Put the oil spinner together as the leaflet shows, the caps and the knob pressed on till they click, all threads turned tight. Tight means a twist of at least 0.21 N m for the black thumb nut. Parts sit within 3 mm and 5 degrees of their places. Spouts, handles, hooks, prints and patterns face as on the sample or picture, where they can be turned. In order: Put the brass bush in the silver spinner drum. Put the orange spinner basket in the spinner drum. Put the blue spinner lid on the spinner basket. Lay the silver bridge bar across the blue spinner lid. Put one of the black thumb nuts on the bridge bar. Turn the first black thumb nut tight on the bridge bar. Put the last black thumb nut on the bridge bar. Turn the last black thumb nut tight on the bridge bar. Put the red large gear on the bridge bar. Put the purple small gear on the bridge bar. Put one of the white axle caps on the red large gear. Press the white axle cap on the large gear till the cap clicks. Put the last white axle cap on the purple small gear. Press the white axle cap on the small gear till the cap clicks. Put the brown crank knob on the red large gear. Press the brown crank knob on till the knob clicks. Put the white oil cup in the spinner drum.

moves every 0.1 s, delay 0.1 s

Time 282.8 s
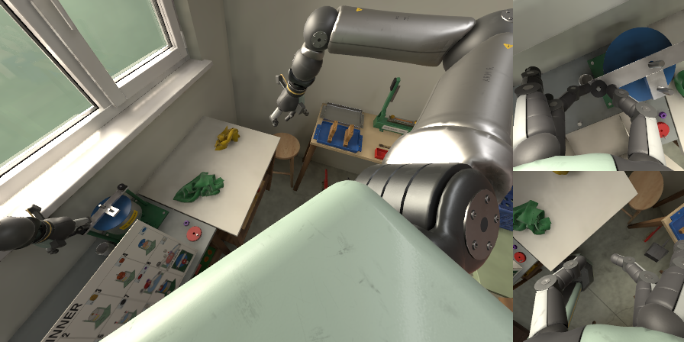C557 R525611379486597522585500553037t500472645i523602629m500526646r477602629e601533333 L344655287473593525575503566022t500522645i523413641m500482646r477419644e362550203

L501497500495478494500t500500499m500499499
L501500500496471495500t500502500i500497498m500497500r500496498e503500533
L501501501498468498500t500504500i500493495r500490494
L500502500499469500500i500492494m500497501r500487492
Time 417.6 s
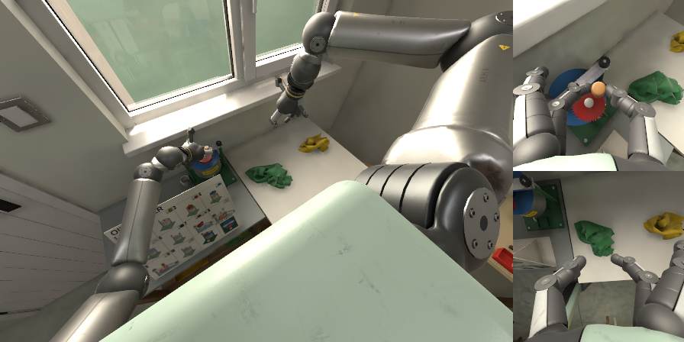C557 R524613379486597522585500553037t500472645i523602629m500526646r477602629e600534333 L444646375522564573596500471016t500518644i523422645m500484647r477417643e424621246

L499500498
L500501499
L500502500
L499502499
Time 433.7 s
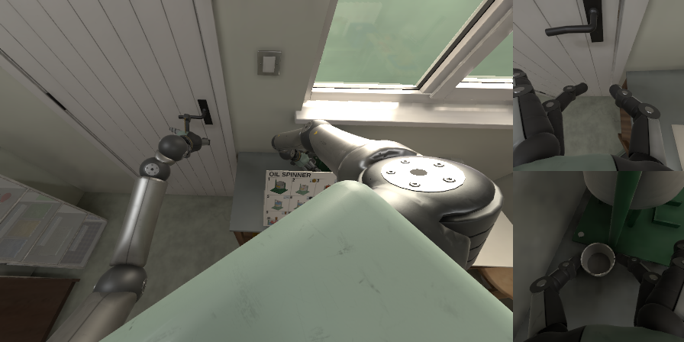C557 R579703397571567523531500405050t500465645i523602629m500533647r477602629e547594341 L439630375496563577598516492033t500526645i523399630m500476647r477397629e423620246

Rt500501500m500499500
Rt500505499i500499501m500494499r500499501
Rt500508499i500494505m500488498r500497503
Rt500509498i500494505m500486497r500494505
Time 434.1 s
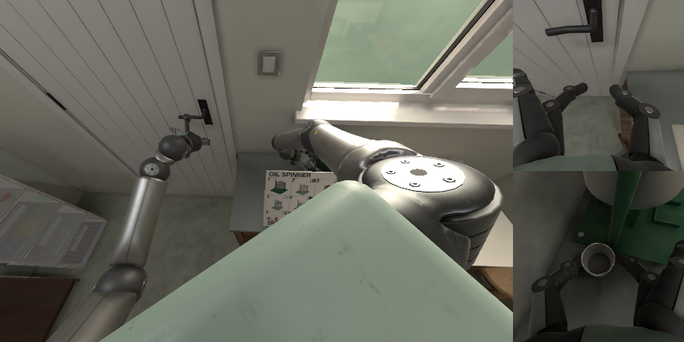C557 R579703397571567523531500405046t500467645i523603629m500530646r477602629e547594341 L439630375496563577598516492033t500526645i523399630m500476647r477397629e423620246

Ri500494505r500494505
Rt500509498i500494505r500494505
Ri500494505r500494505
Ri500493505r500493505
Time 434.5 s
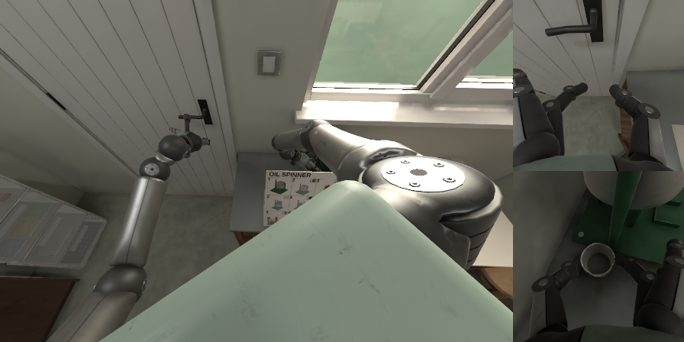C557 R579703397571567523531500405043t500468645i523596635m500528646r477596635e547594341 L439630375496563577598516492033t500526645i523399630m500476647r477397629e423620246

Ri500493504r500493504
hold
Ri500495503r500494504
Ri500493504r500493504
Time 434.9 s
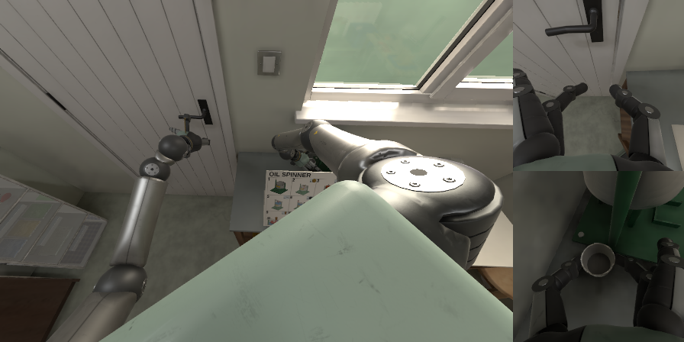C557 R579703397571567523531500405043t500468644i523588640m500529646r477588640e547594341 L439630375496563577598516492033t500526645i523399630m500476647r477397629e423620246

hold
Rr500497501
Ri500497501r500498501
R500497499r500497501
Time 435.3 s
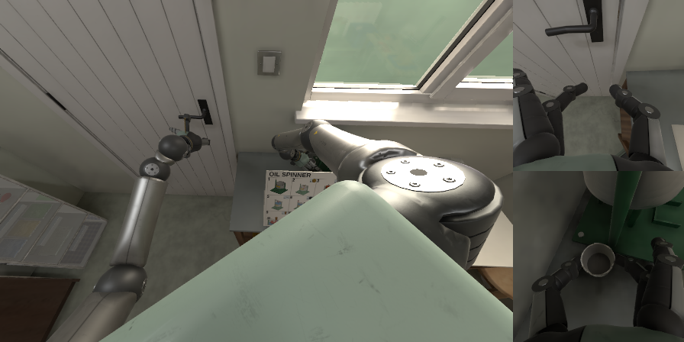C557 R579703397571567523531500405043t500468644i523581644m500529646r477581644e547594341 L439630375496563577598516492033t500526645i523399630m500476647r477397629e423620246

R500489499i500498501
R499479499
R497469498500499501500
R494462497499498503500
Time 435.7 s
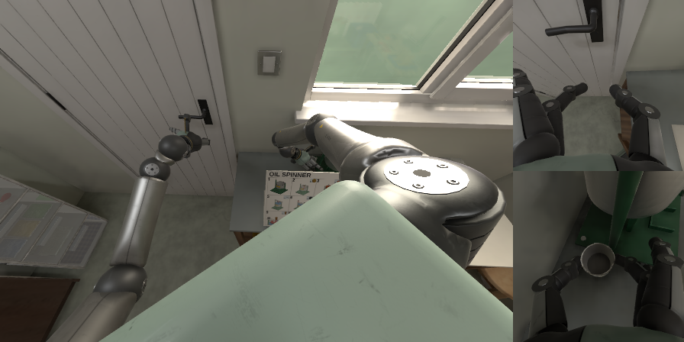C557 R579697397570567523532500405043t500468644i523579645m500529646r477578645e550590343 L439630375496563577598516492033t500526645i523399630m500476647r477397629e423620246

R487457497498495506500
R480456496497492508500
R477457495496489508500
R478460495496487507500
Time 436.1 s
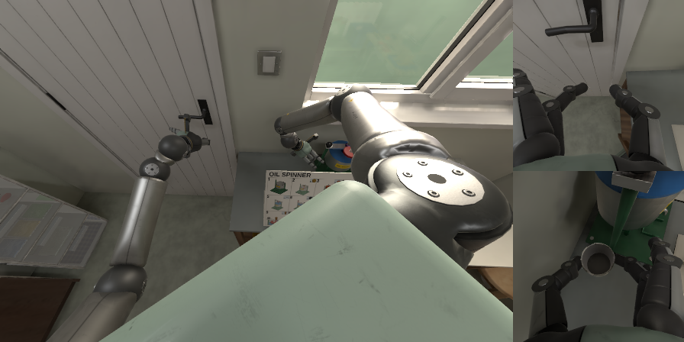C557 R571677396559575528543500410043t500468644i523579645m500529646r477578645e568568348 L439630375496563577598516491033t500526645i523399630m500476647r477397629e422620246

R480463497497485506500
R482466498497483504500
R484468498498483502500
R486468498498483502500
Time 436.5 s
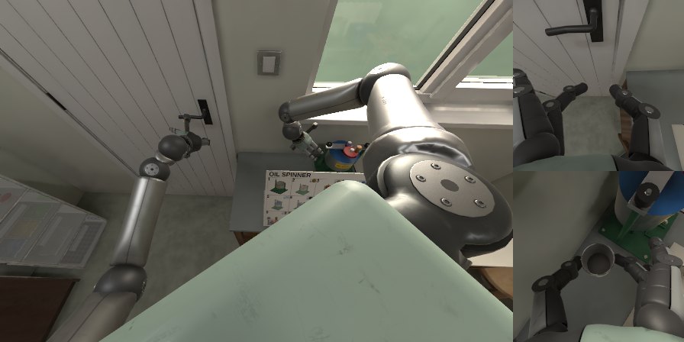C557 R562663395546580538563500423043t500468644i523579645m500529646r477578645e580557346 L439630375496563577598516492033t500526645i523399630m500476647r477397629e422620246

R488468498499483501500
R490469498500483500500
R491468498500483500500
R491466498500484500500
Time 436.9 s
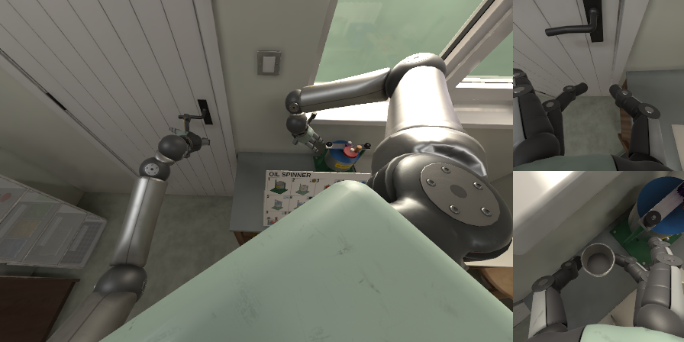C557 R558649395534581548581500441043t500468644i523579645m500529646r477578645e591551341 L439630375496563577598516491033t500526645i523399630m500476647r477397629e422620246

R493459499500485500500
R495454498500487500500
R497456497500490500500
R498460498500492500500e513491490
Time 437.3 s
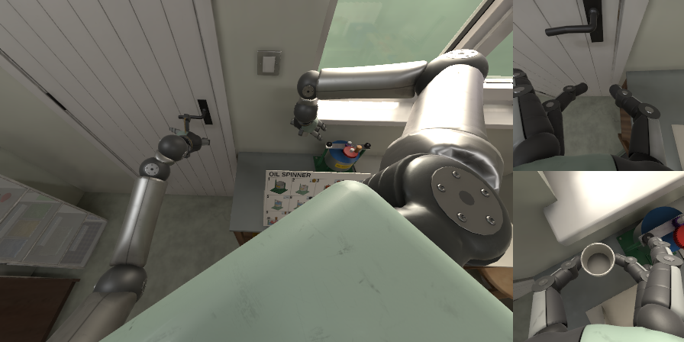C557 R555633395525581553590500457043t500468644i523579645m500529646r477578645e600548336 L439630375496563577598516491033t500526645i523399630m500476647r477397629e422620246

R498469498500494500500
R499477498500496500500
R500488498500498500500
R499495499
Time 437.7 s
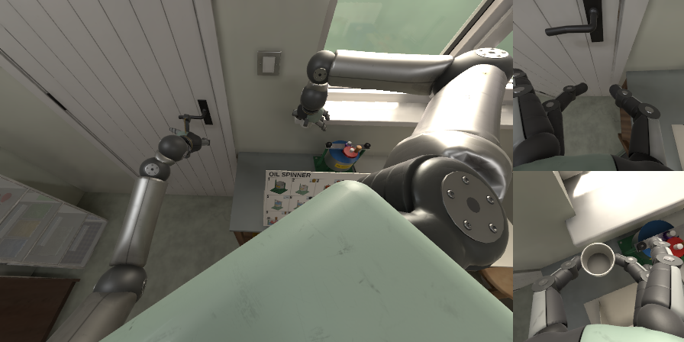C557 R555621395520581555594500465043t500468644i523579645m500529646r477578645e605546331 L439631375496563577598516492033t500526645i523399630m500476647r477397629e422620246

hold
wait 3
R500499498
hold
R499499498
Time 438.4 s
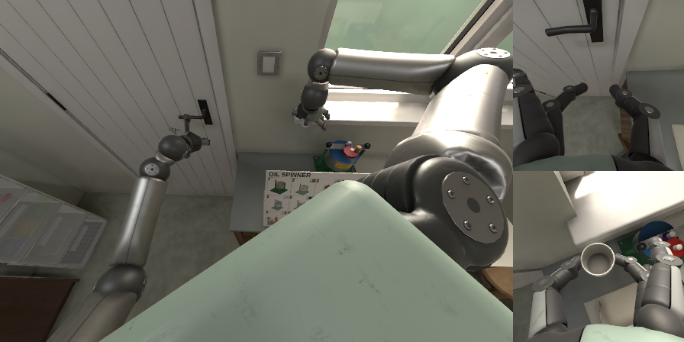C557 R554621395520581555594500465043t500468644i523579645m500529646r477578645e605546331 L439631375496563577598516492033t500526645i523399630m500476647r477397629e422620246

R499499498
hold
R500499498
B498500500
B490499500
B478498500
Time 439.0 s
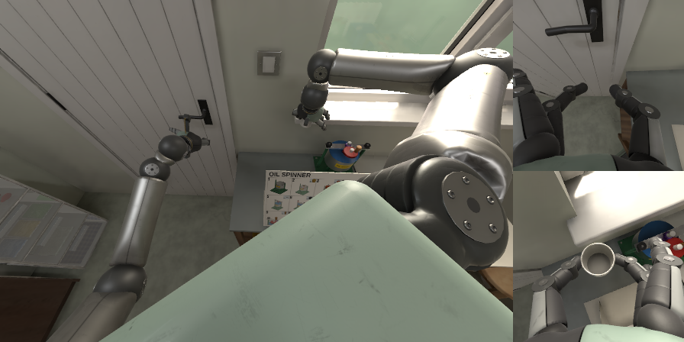C557 R554622395520581555594500465043t500468644i523579645m500529646r477578645e605546331 L439631375496563577598516492033t500526645i523399630m500476647r477397629e422620246

B466497499
B456497498
B448496498
B442495498
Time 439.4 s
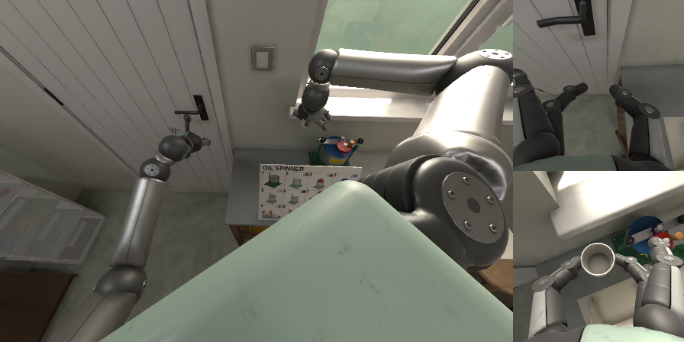C557 R555622394520581555594500465043t500468644i523579645m500529646r477578645e607546329 L440631374496563577598516491033t500526645i523399630m500476647r477397629e423621244

B438494498
B435494498
B435495498
B437495498
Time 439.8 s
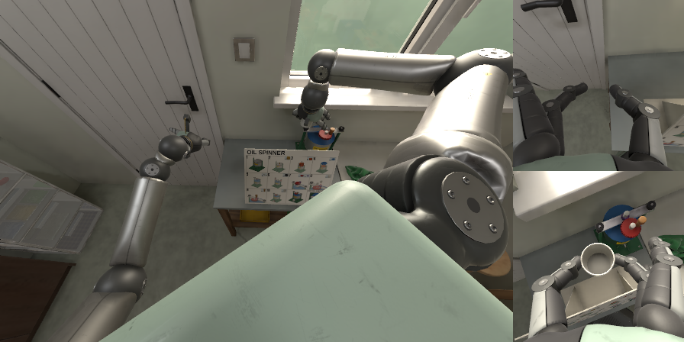C557 R555622395520581555594500465043t500468644i523579645m500529646r477578645e608546328 L439631374496563577598516492033t500526645i523399630m500476647r477397629e424620243

B440495498
B445495499
B453496499
B463497499
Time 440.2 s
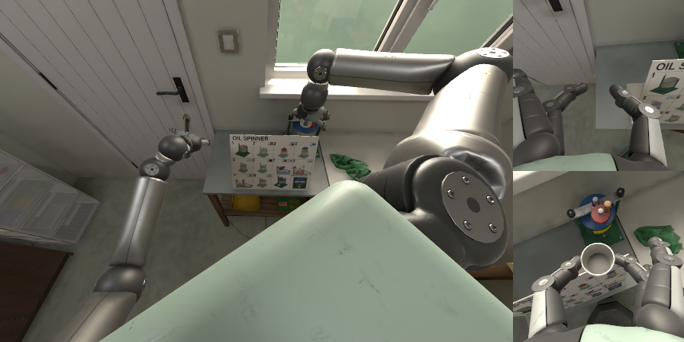C557 R554621395520581555594500465043t500468644i523579645m500529646r477578645e605546332 L439631375496563577598516492033t500526645i523399630m500476647r477397629e422620247

B472498499
B483499499
hold
hold
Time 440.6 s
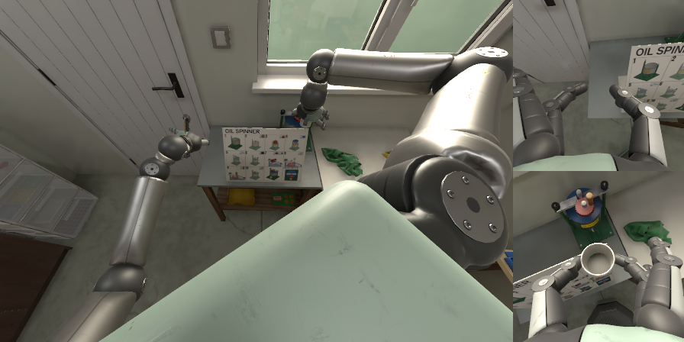C557 R554622396520581555594501465043t500468644i523579645m500529646r477578645e604546333 L438630376496563578598517492033t500526645i523399630m500476647r477397629e421620247

hold
hold
hold
hold
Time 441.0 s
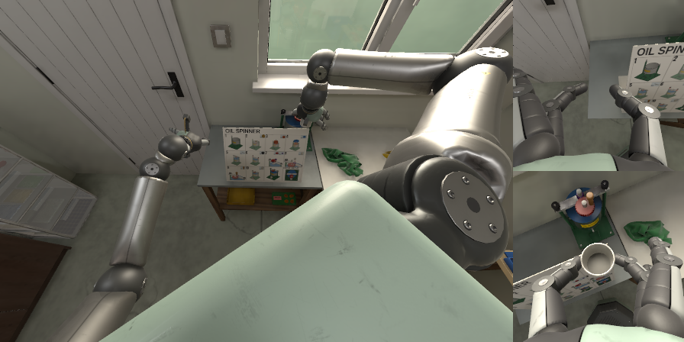C557 R554622395521581555594500465043t500468644i523579645m500529646r477578645e606545330 L439631375496563577598516492033t500526645i523399630m500476647r477397629e423620245

hold
hold
hold
hold
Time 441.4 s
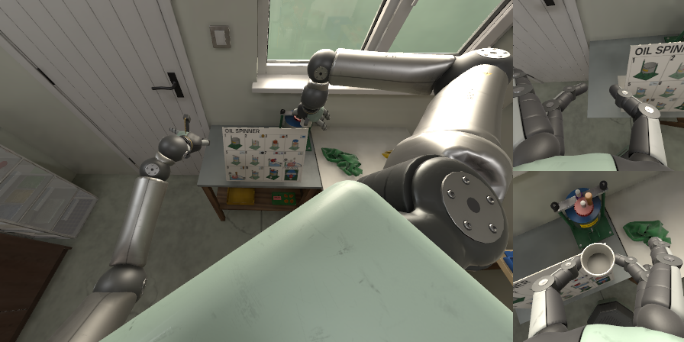C557 R554622395520581555594500465043t500468644i523579645m500529646r477578645e605546331 L439631375496563577598516492033t500526645i523399630m500476647r477397629e422621246

R502500507
R505502516500499500500
R508505526
R510508532500498500500
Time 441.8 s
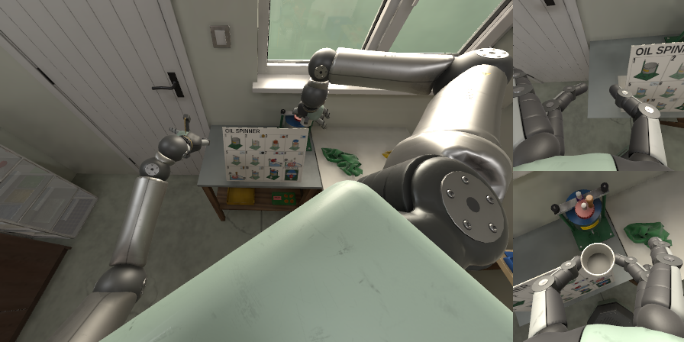C557 R555622399520581555594500465043t500468644i523579645m500529646r477578645e605546331 L439631375496563577598516492033t500526645i523399630m500476647r477397629e422620246

R512515535501497500500
R516523534501496500500
R519528530500495500500
R522531526501494500500
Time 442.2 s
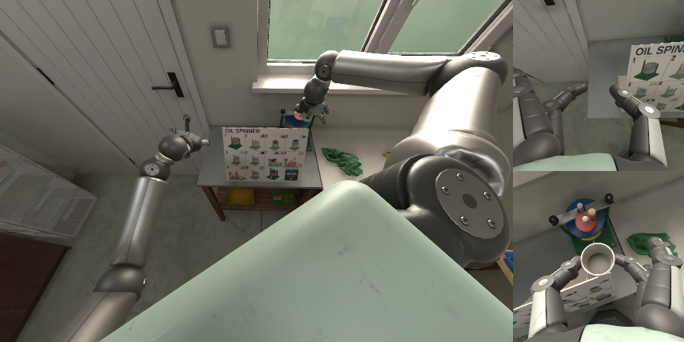C557 R561629414518581556595500469043t500468644i523579645m500529646r477578645e605548332 L439631375496563577598516492033t500526645i523399630m500476647r477397629e422620246

R527532522501492501500
R531532518501489501500
R532532514501487500500
R531534510502486500500
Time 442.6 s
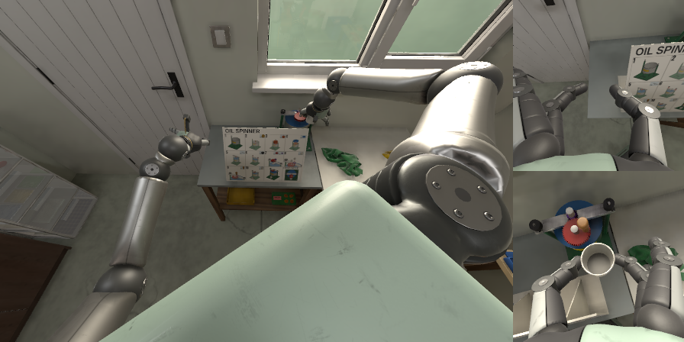C557 R572644425512581557598500480043t500468644i523579645m500529646r477578645e607551330 L439631375496563577598516492033t500526645i523399630m500476647r477397629e422620246

R527536506503484501500
R523537502503483500500
R514534498505483500500
R504532496507484501500
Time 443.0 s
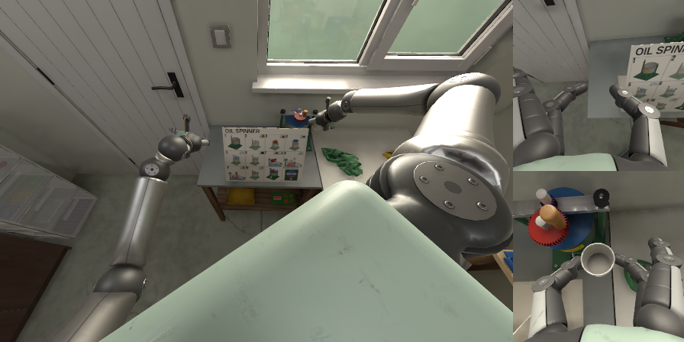C557 R583660429499579561600500503043t500468644i523579645m500529646r477578645e608556328 L439631375496563577598516492033t500526645i523399630m500476647r477397629e422620246

R497530495508484502500
R493529495508484502500
R490530493507484502500
R486530491506484503500
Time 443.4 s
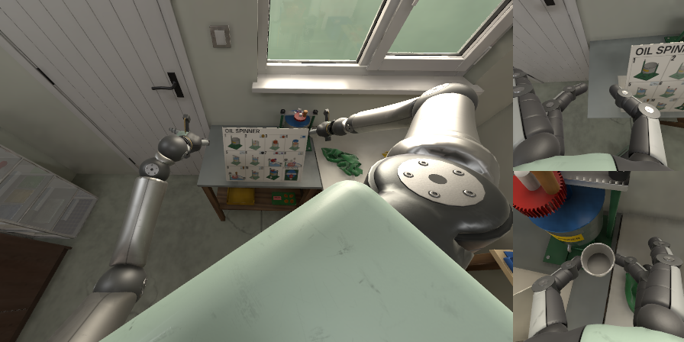C557 R582675428480572567596500529043t500468644i523579645m500529646r477578645e603565332 L439631375496563577598516492033t500526645i523399630m500476647r477397629e422621246

R481533488504484502500
R476533486503484501500
R473530487502487501500
R475524490501492501500
